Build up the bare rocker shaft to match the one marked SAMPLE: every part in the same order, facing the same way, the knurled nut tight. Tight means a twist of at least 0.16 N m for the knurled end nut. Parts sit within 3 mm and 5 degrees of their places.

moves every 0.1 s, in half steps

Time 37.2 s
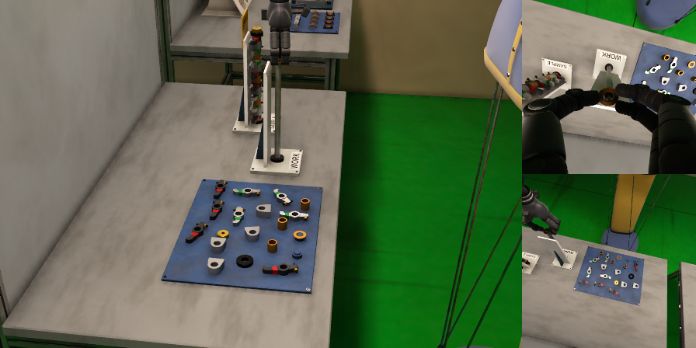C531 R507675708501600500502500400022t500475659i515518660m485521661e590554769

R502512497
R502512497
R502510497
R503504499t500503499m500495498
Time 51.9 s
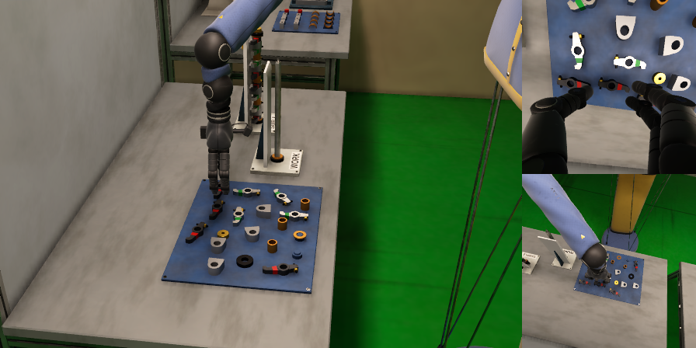C531 R467733641500600500496500400061t500461679i515548678m485542680e530593711

R491536477t500485499
R493534481502502501500
R497526491m500503500
R501516496
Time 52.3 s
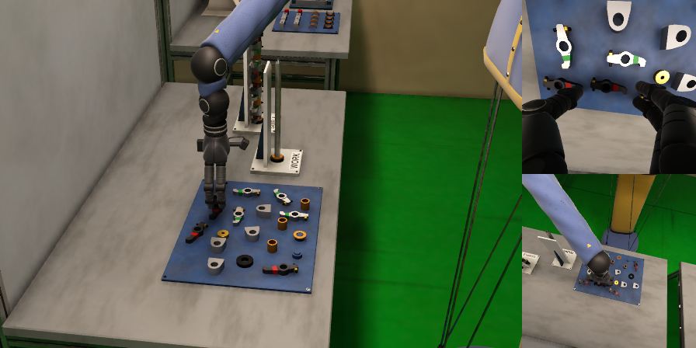C531 R465741637501600500494500400087t500445677i515554678m485554678e529598706

R503508499
hold
hold
hold
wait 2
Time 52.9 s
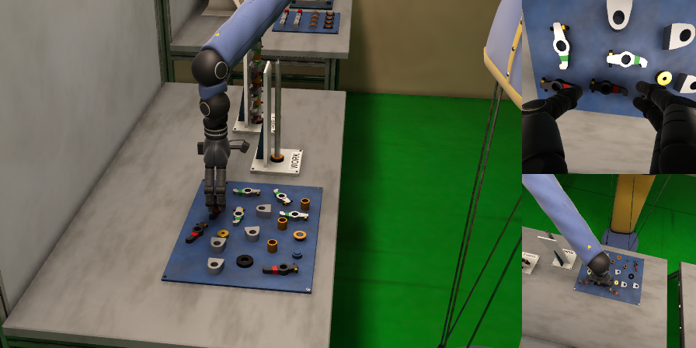C531 R465742637500600500494500400088t500444677i515554678m485555678e529599705

R501496496
hold
hold
hold
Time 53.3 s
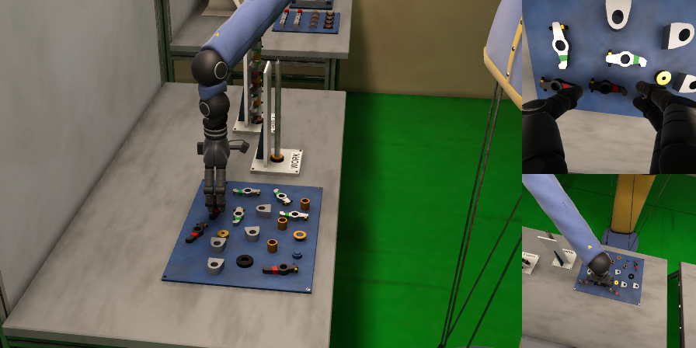C531 R465742637500600500494500400088t500444677i515554678m485555678e529599705

R501512498500502500500
R499526497
R501534496
R501534498e498522482
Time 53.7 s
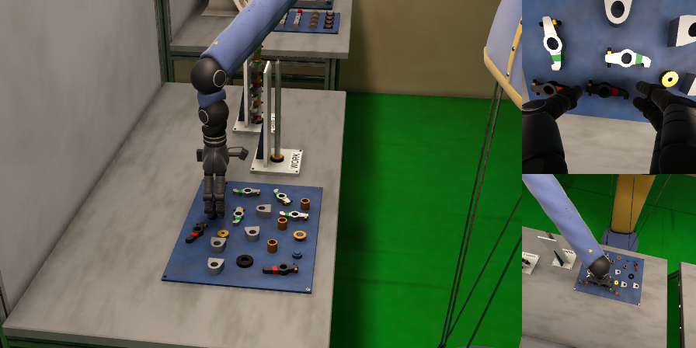C531 R465749636501600500493500400088t500444677i515554678m485555678e529603703

R504524498e499514487
R502512497
R501502498
hold
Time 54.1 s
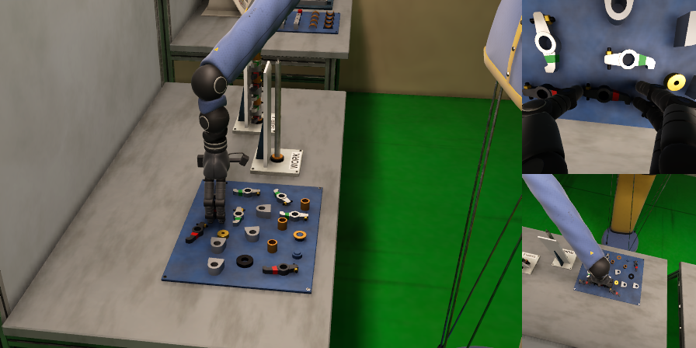C531 R465752636500600500493500400088t500444677i515554678m485555678e528605701

hold
Rt500515500m500488500
Rt500510502m500494502
Rt500508503m500495503
Rt500506503
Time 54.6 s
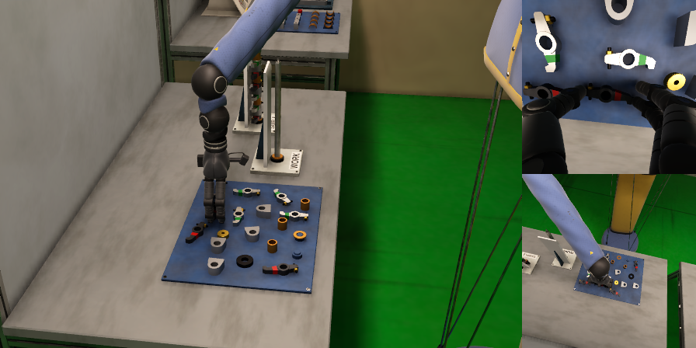C531 R465751636500600500493500400082t500449678i515554678m485553680e528604701

Rt500508503
Rt500511501m500492501
hold
Rt500509500m500490501
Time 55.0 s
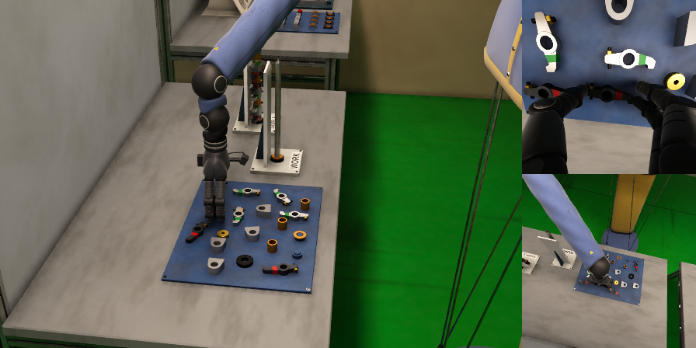C531 R465751637500600500493500400081t500451681i515554678m485554681e528604701

Rt500508500
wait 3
R502492497
R504480498
R503464499
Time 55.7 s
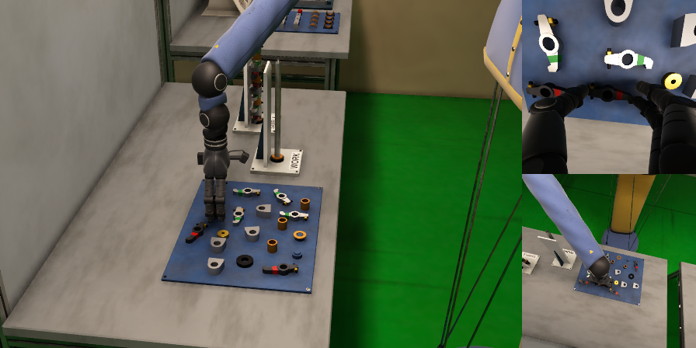C531 R465750636500600500493500400080t500452681i515554678m485555682e529604702

R503446502
R509428511
R516416523500502500500e510452543
R523408534e517444554
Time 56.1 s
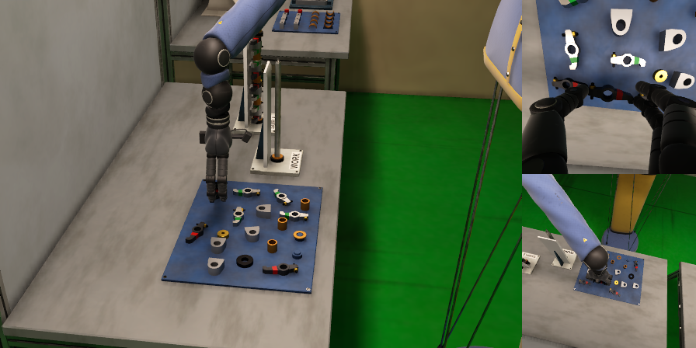C531 R467733640499600500492500400080t500453681i515554678m485555682e530595710

R529404543e526444563
R531404547e528448559
R531404547e532444560
R530402546
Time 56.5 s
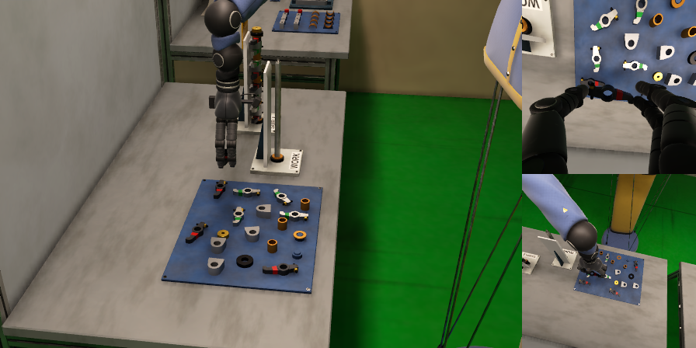C531 R473715649499600500492500400080t500453681i515554678m485555682e537582725

R531402547
R531402547
R531404547e541448551
R531402547e541448546
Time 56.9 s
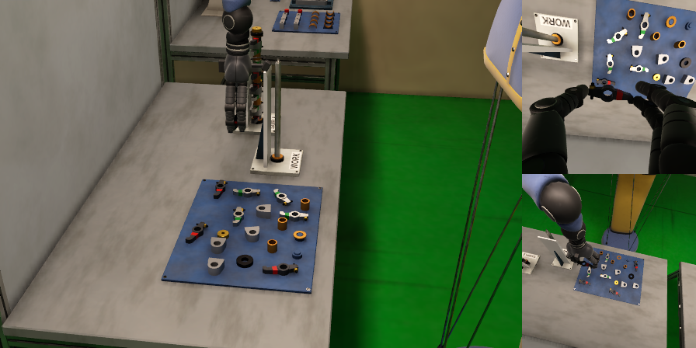C531 R479695660499600500492500400080t500453681i515554678m485555682e546570737

R532402545e542452545
R531402547
R535408549
R536410558
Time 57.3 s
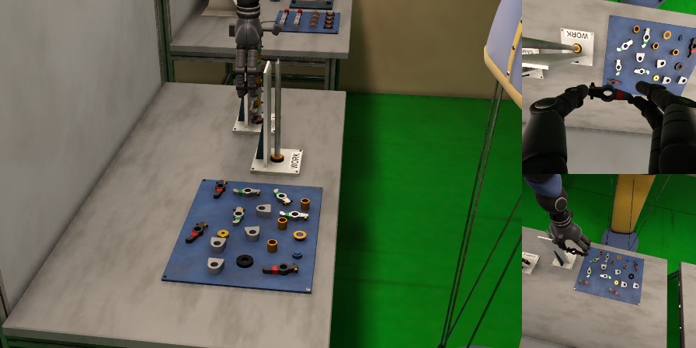C531 R487672673499600500492500400080t500453681i515554678m485555682e557560748

R541420565
R548436573e573474553
R551448579e578474552
R556464585e584472551
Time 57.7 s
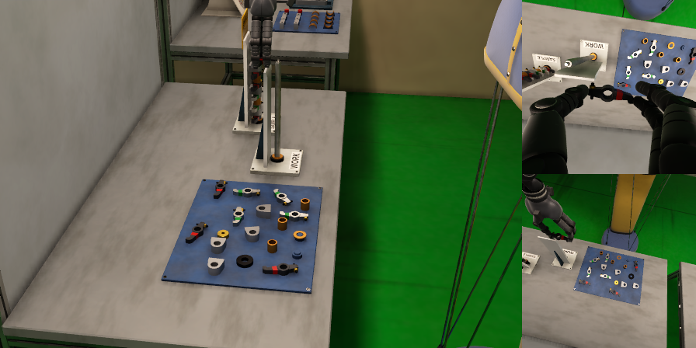C531 R497660690499600500492499400080t500453681i515554678m485555682e574554760

R555478587e583478545
R552494580e579478540
R548506573e570476532
R532516545e543486519
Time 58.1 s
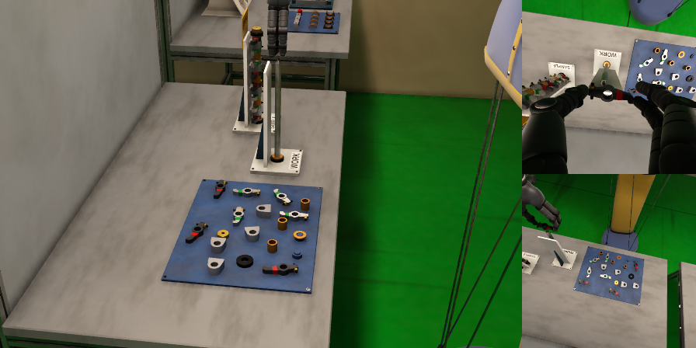C531 R507660707500600499492499400080t500453681i515554678m485555682e591548769

R513524516e511502505
R501520498e497508501
R501512496e499508502
Re500502500
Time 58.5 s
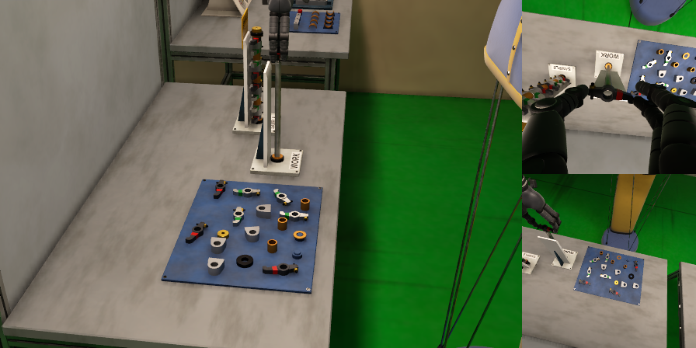C531 R508664708500600500492500400080t500453681i515554678m485555682e592549769

R506498499
hold
hold
hold
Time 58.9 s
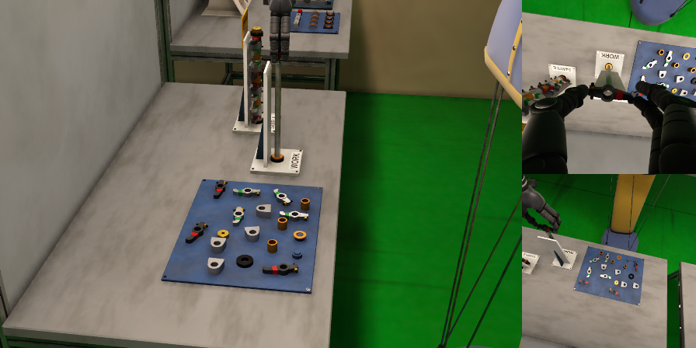C531 R508664708500600500492500400080t500453681i515554678m485555682e592549769

hold
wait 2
R502496497
hold
hold
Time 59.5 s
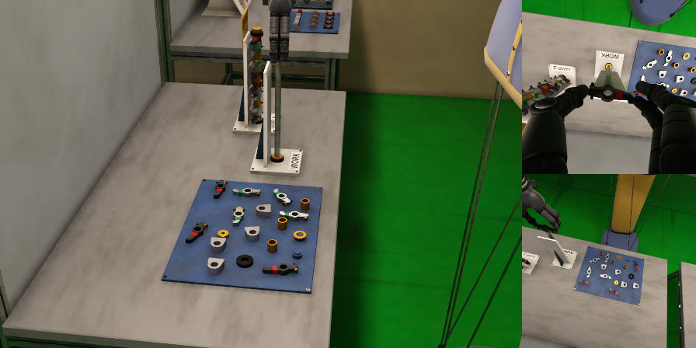C531 R508664708500600500492500400080t500453681i515554678m485555682e592549769

R501504498
R501514498
R502518497
R502516497
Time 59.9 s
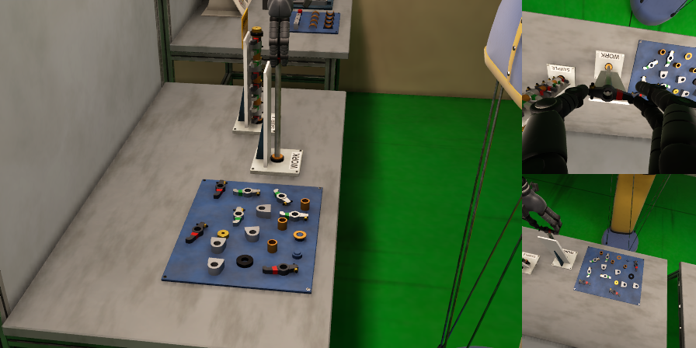C531 R508668708500600500492500400080t500453681i515554678m485555682e591550769

R501512498
R501510498
R504510498
R504510498
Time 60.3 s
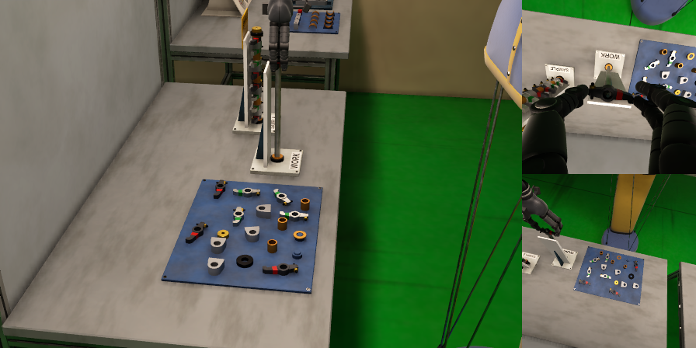C531 R508671708500600500492500400080t500453681i515554678m485555682e591551769

hold
hold
R502496497
hold
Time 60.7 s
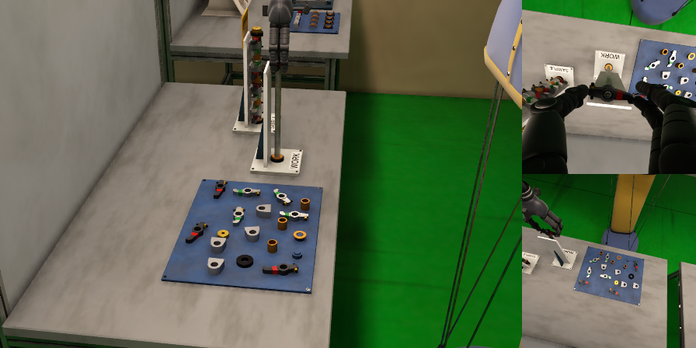C531 R508672708500600500492500400080t500453681i515554678m485555682e590551769

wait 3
R503496499
hold
hold
R504512498501500506500
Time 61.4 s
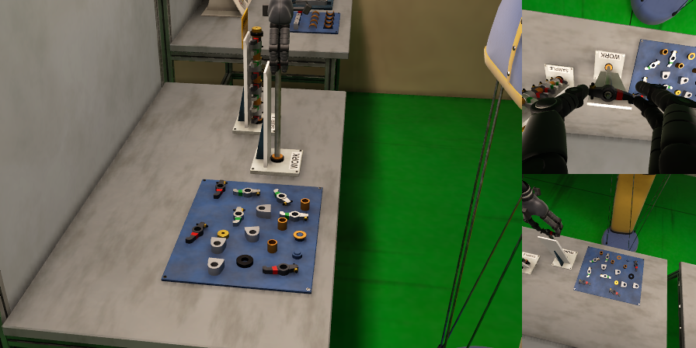C531 R508672708500600500492500400080t500453681i515554678m485556682e591552769

R505528496502500511500
R508544496505500518500
R508554496507500526500e535530516
R508558496506500530500e544530520
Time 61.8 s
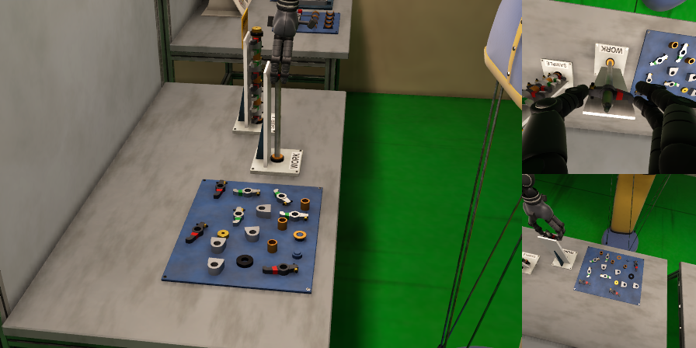C531 R508682708488599503492502400080t500453681i515554678m485556682e595556771

R508558496506500530500e546532518
R509562494506500528500
R508570496503500524500
R505574496502500516500
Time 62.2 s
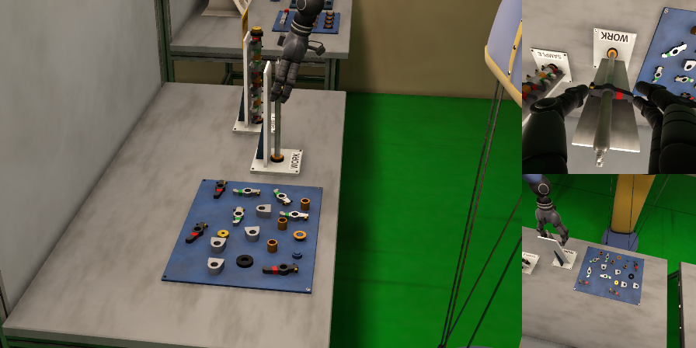C531 R509696708469595507491505401080t500453681i515554678m485555682e600563773

R505582496
R503584495t500506500e476528489
R507600500t500510500m500499502e466530487
R508630506m500501504e441546473
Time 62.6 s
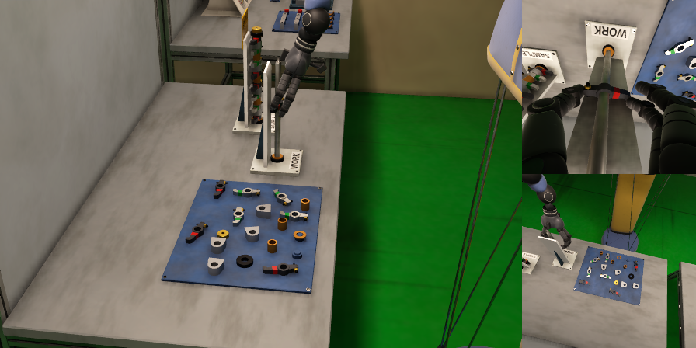C531 R508706706462592504491500400080t500445681i515554678m485541674e601567774

R498498503502500497500
hold
Rm500498502
hold
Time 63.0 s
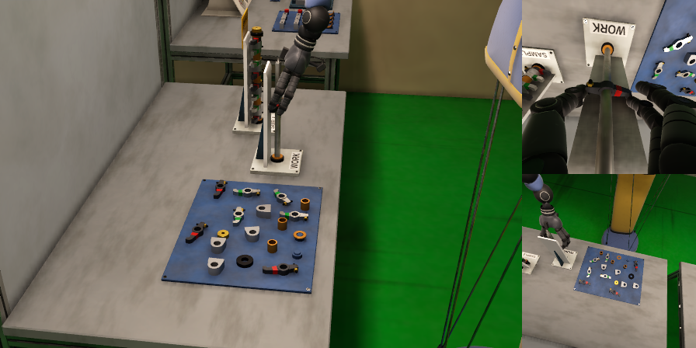C531 R507705708462592501491498400075t500452682i515554678m485543680e605568775

hold
R503506492m500500501
R503504495m500501501
R504502498
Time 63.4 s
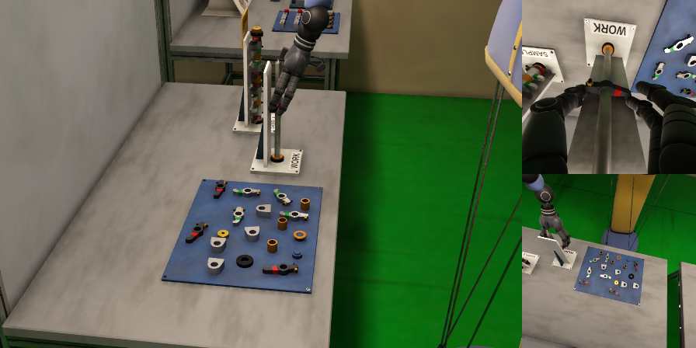C531 R507704707462592502491499400075t500451682i515554678m485542680e604567775

R504502498
R504500498
hold
R504498498
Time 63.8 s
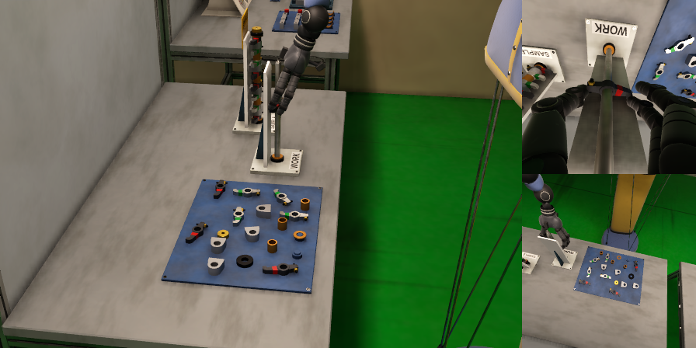C531 R507704708462593503491499400074t500453682i515554678m485544680e604567775

hold
R504498498t500499500m500512500
Rt500499500m500513500
Rm500513500
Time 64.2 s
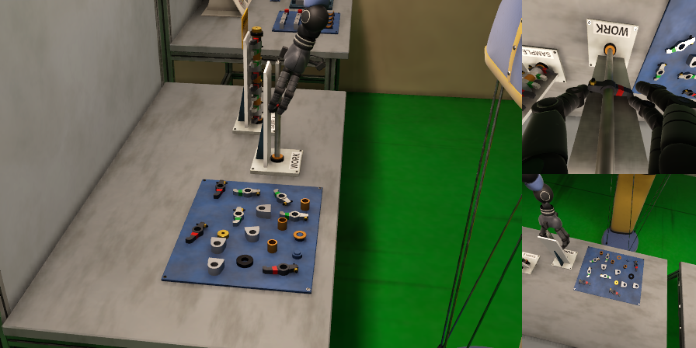C531 R507704708463593503491500400077t500454682i515554678m485552681e604567775

Rm500513499
Rm500510498
R501498498m500506498
hold
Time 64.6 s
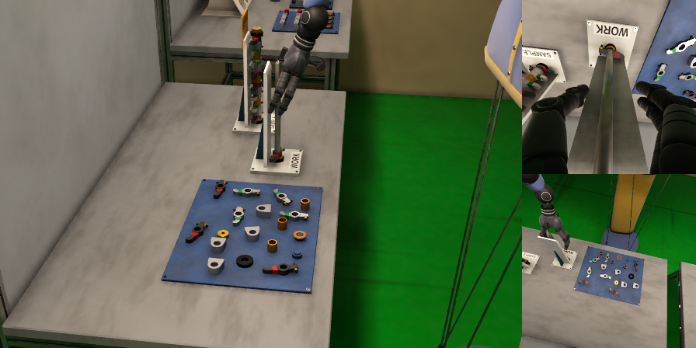C531 R507704708463593504491501400083t500453682i515554678m485564679e603567774

hold
hold
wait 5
R518506498t500494495i500497500m500487500
R535514494t500492495i500499500m500489500e528520509
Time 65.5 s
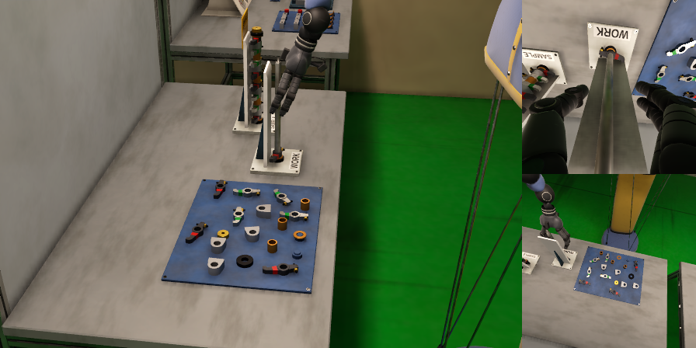C531 R510706708464593504491501400083t500451680i515554678m485559679e604567775

R552524491i500499500e536524512
R558536488e529520510
R548556493499502502500e512518503
R532574495
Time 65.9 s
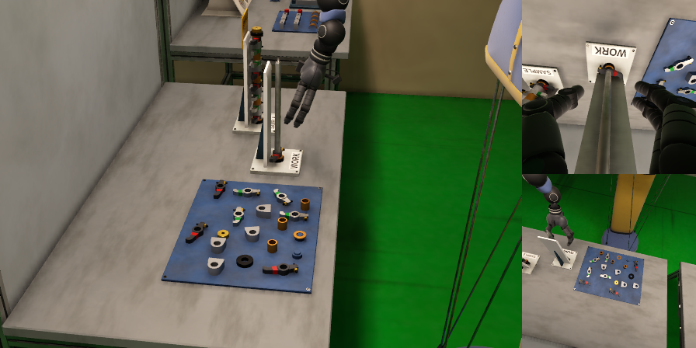C531 R520716707463593504490501401085t500446677i515553678m485554679e608572776

R517586497500504500500
R509590501
R503582502502504501500
R505570503502504501500
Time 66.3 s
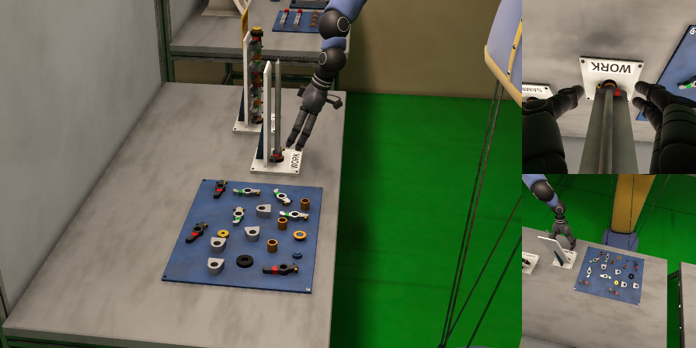C531 R521734707464593506487502401086t500446677i515553678m485554679e601580772

R504556501499504502500
R503542499e494534491
R501524498e499524494
R503512499500500500500e499512497
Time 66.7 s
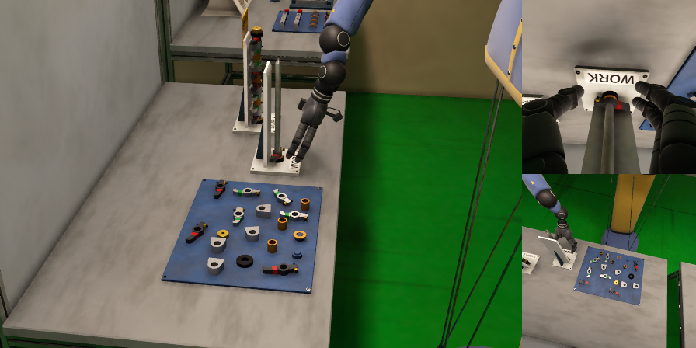C531 R521744707463593506485501401086t500446677i515553678m485554679e598586771

hold
hold
hold
R497504491
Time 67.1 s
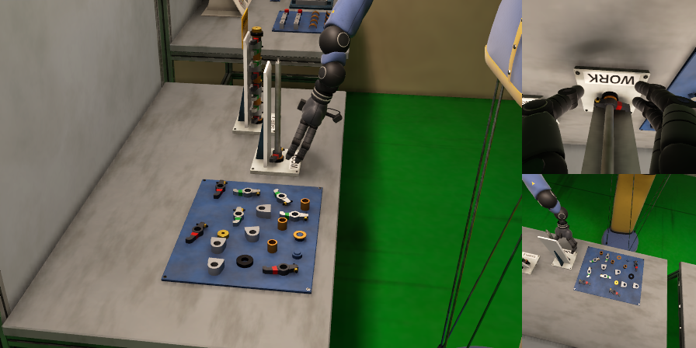C531 R521745707464593506485501401086t500446677i515553678m485554679e598586770

R489512483
R481520475
R478522471
R481516478
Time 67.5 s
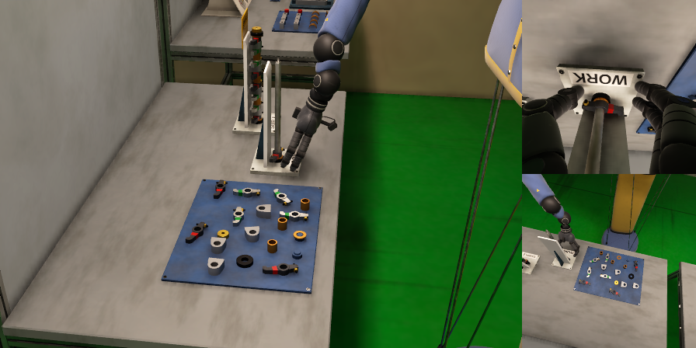C531 R517750702464593506485501401085t500446677i515552678m485554679e591590767

R485506490
R489502498
R491502499
R493502500
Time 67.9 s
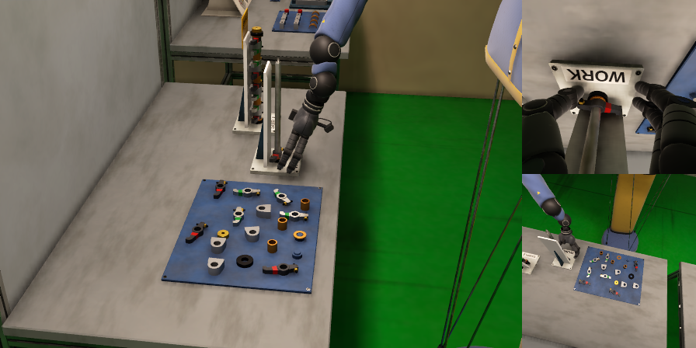C531 R515750702464593506485500401085t500446677i515553678m485554679e589591766

R496498499
R498496499
hold
hold
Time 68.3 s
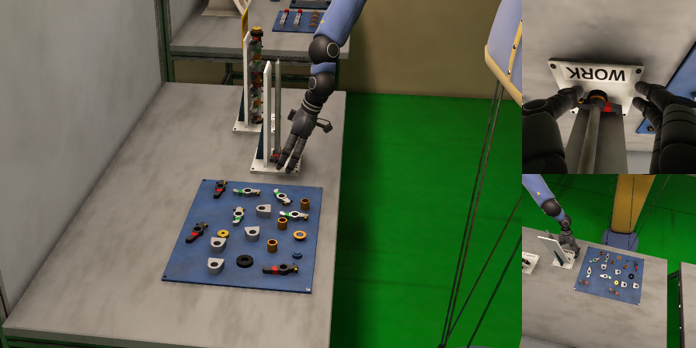C531 R514750702464593506485501401086t500445677i515553678m485554679e589591765

hold
Rt500500499
hold
hold
R508494498
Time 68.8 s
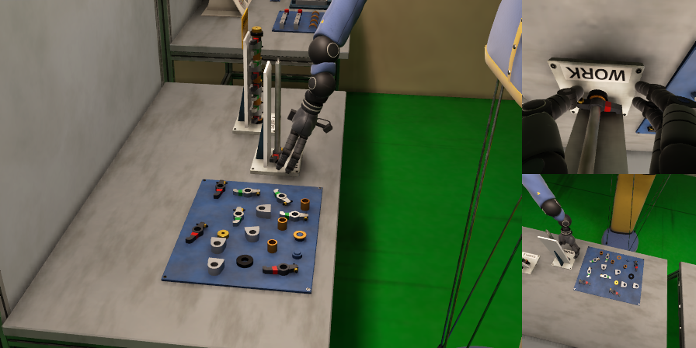C531 R514750702463593506485501401086t500445676i515553678m485554679e589591765

R519492496
R528490494
R532488492e512492508
R530488494t500500501
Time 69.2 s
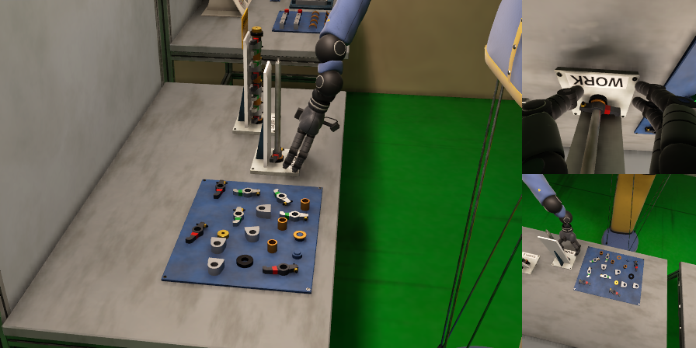C531 R519749701463593506485501401086t500445676i515553678m485554679e591590767

R522490495
R517494497
R509496497
hold
